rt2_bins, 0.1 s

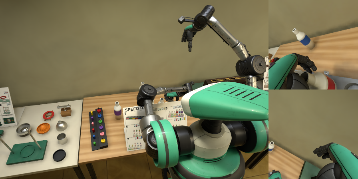R 497 -58 606, 0 0 -100, 100 -9 0, 96, tips 15 -12 123, 21 106 124, 4 106 125, -13 107 122, -28 104 102. L 522 -44 133, 1 1 -100, -78 -63 -1, 55, tips 16 -11 125, 24 -80 126, 6 -81 126, -10 -43 56, -22 -42 51. Base. Camera -334 378 1049, 74 -12 -66, -16 -99 0

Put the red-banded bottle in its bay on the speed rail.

0 128 128 128 128 128 128 0 128 128 128 128 128 128 128 128 128 128 128 128 128 128 128 129 129 143 129 128 119 78 128 128 128 128 127 128 128 127 128 128 129 130 128 128 129 128 128 128
